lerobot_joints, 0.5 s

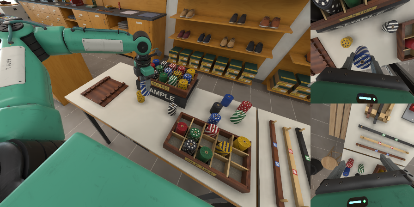R joints 103 47 -91 66 -85 101 -93, 703 -421 262, 0 1 -100, -92 -40 0, 110. L joints 115 56 -111 113 102 -84 22, 529 287 186, 1 0 -100, -53 -85 0, 49. Torso joints 614. Base. Camera 127 34 564, 61 29 -74, 43 -90 0
{"right_j1.pos": 103.2, "right_j2.pos": 46.7, "right_j3.pos": -91.2, "right_j4.pos": 66.3, "right_j5.pos": -84.8, "right_j6.pos": 101.2, "right_j7.pos": -93.5, "right_grip.pos": 100, "left_j1.pos": 114.9, "left_j2.pos": 56.2, "left_j3.pos": -111.3, "left_j4.pos": 113.1, "left_j5.pos": 102.0, "left_j6.pos": -84.2, "left_j7.pos": 21.9, "left_grip.pos": 44, "t1.pos": 613.9, "forward.pos": 0.0, "left.pos": 0.0, "turn_left.pos": 0.0}

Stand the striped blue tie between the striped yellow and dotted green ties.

{"right_j1.pos": 103.1, "right_j2.pos": 46.7, "right_j3.pos": -91.2, "right_j4.pos": 66.3, "right_j5.pos": -84.8, "right_j6.pos": 101.1, "right_j7.pos": -93.5, "right_grip.pos": 100, "left_j1.pos": 112.1, "left_j2.pos": 40.3, "left_j3.pos": -106.4, "left_j4.pos": 117.3, "left_j5.pos": 104.1, "left_j6.pos": -80.9, "left_j7.pos": 1.0, "left_grip.pos": 36, "t1.pos": 614.0, "forward.pos": -0.2, "left.pos": 0.2, "turn_left.pos": 0.0}
